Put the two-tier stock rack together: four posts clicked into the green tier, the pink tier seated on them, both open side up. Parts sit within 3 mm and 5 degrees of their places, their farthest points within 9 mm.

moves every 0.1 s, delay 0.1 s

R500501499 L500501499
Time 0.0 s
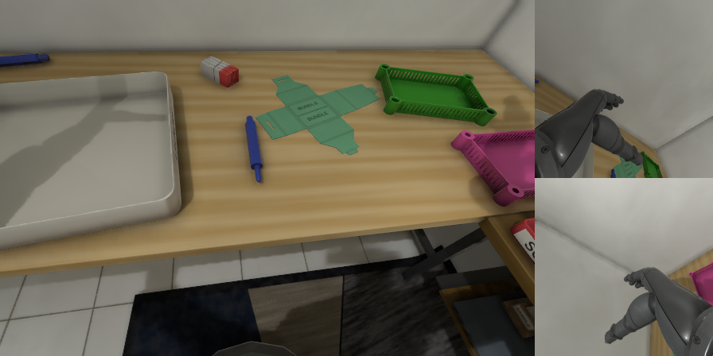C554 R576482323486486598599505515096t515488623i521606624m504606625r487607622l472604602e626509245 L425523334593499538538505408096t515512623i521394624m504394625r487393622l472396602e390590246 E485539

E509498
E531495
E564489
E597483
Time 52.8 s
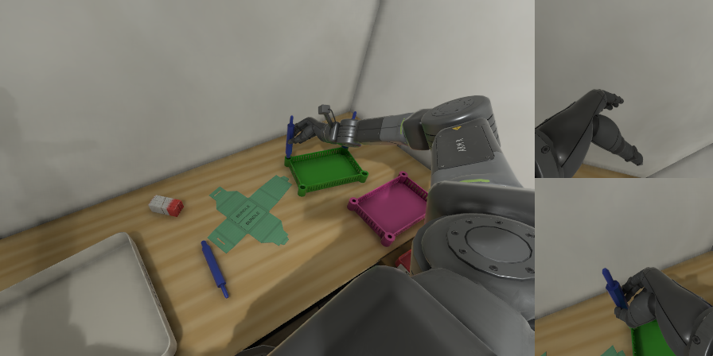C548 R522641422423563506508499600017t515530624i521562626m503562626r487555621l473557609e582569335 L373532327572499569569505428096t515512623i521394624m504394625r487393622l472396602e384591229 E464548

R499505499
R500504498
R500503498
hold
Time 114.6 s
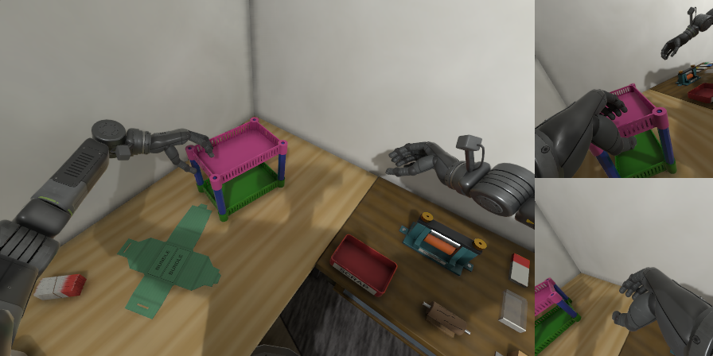C548 R579611361433564538545493589037t515520624i521572626m504573625r487573621l472575609e632569251 L454623377558581493430545445053t515487625i521419626m504419625r487420622l473416609e398597293 E508548

L502473484e483489492
L507472477499501499500e479489487
L512473469
L515474464
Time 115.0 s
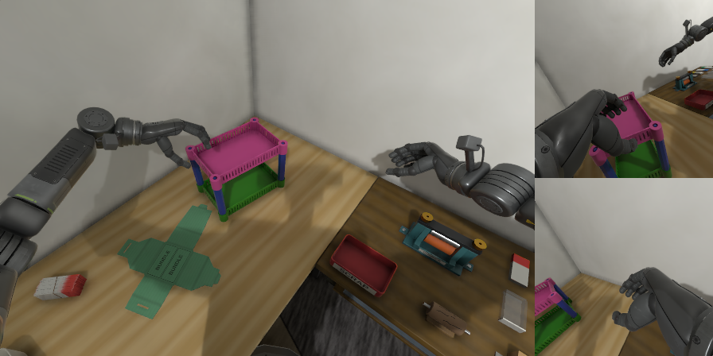C548 R579612361433564538545493589037t515520624i521572626m504573625r487573621l472575609e632569251 L455612371558581492429545446057t515489624i521418626m504417625r487417622l473414609e392593289 E508548

L516476464500500500500
L515480467
L512485474500500500500
L507490481
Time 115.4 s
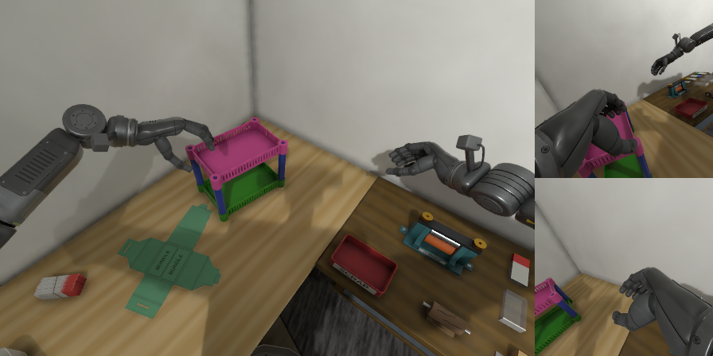C548 R579611361433564538545493589037t515520624i521572626m504573625r487573621l472575609e632569251 L461602358558581492429545445057t515489624i521418626m504417625r487417622l473414609e383590282 E508548

L503495490
L501499495500500500500
hold
hold
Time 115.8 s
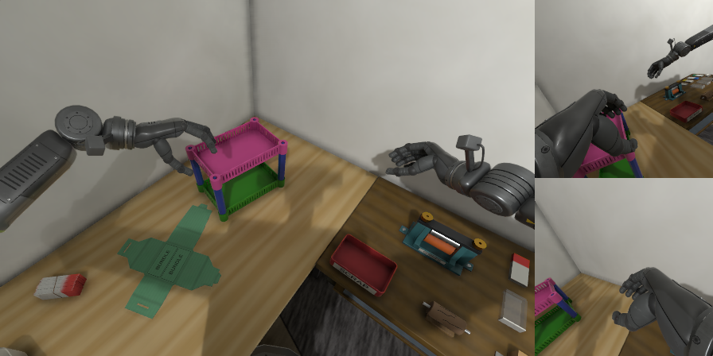C548 R579611361433564538545493589037t515520624i521572626m504573625r487573621l472575609e632569251 L463599353558581492429545445057t515489624i521418626m504417625r487417622l473414609e381588279 E508548

hold
hold
hold
hold
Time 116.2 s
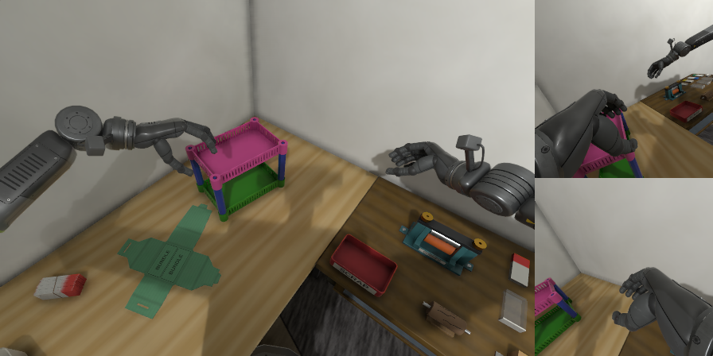C548 R579611361433564538545493589037t515520624i521572626m504573625r487573621l472575609e632569251 L463600353558581492429545445057t515489624i521418626m504417625r487417622l473414609e381588279 E508548

hold
hold
hold
hold
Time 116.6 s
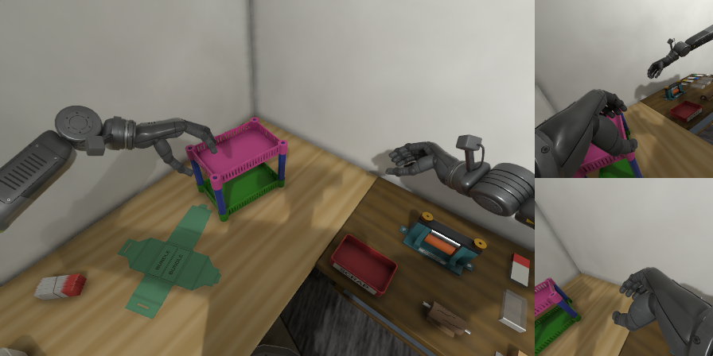C548 R579611361433564538545493589037t515520624i521572626m504573625r487573621l472575609e632569251 L463600353558581492429545445057t515489624i521418626m504417625r487417622l473414609e381588279 E508548

done
